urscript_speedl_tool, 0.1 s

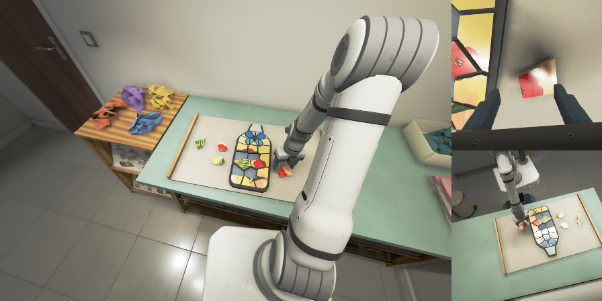R 258 670 437, -1 100 0, 100 1 9, 70. Base. Camera 739, 0 79 62, 100 0 0

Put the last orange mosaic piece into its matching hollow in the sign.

speedl(in_tool([-0.003, 0.046, 0.029, 0.00, 0.00, -0.16]), a=5)
rq_move(94)
set_base([0.000, 0.000, 0.00])
